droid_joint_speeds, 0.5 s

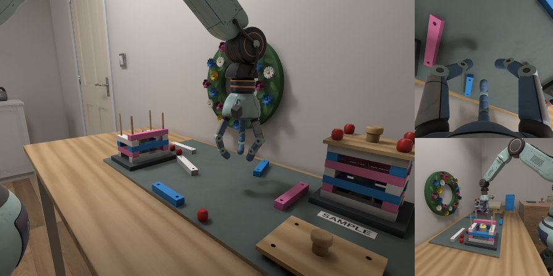R joints 20 34 93 3 46 -114, 490 -182 101, -1 0 -100, -3 100 0, 47, tips 0 -31 147, 27 16 146, -27 16 147. Torso joints 268. Base. Camera 53 -525 283, 67 70 -25, 73 -69 1

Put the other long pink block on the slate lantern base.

[0.29, 0.41, -0.59, 0.07, 0.19, -0.32, 0.67, 0.000, 0.000, 0.000, 0.000, 0.000, 0.000, 0.000, 0.000, 0.000, 0.000, 0.000, 0.000, 0.000]
